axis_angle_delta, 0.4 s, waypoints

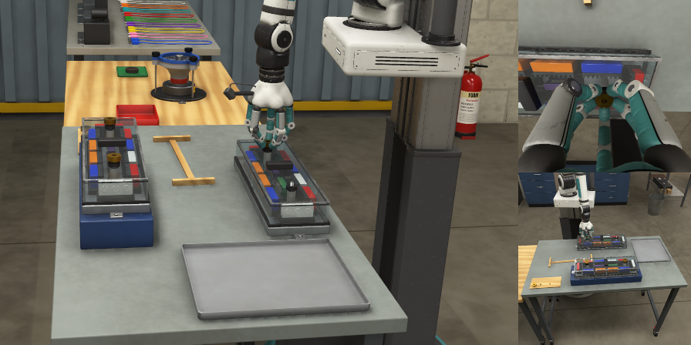R 324 164 944, 0 0 -100, -73 -68 0, 23, tips 0 -20 146, 18 -6 146, 11 15 146, -12 16 146, -19 -6 146. Base. Camera 567 2098 1583, -11 -93 -35, -99 10 5

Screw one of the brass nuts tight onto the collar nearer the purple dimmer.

position: -0.1 0.0 0.1; rotation: 0.01 -0.01 1.00 27.3; gripper: 2.7; thumb: 0.0 -0.2 0.0; index: 0.2 -0.1 0.0; middle: 0.1 0.2 0.0; ring: -0.1 0.1 -0.1; little: -0.2 -0.1 -0.1
base: 0.0 0.0 0.0
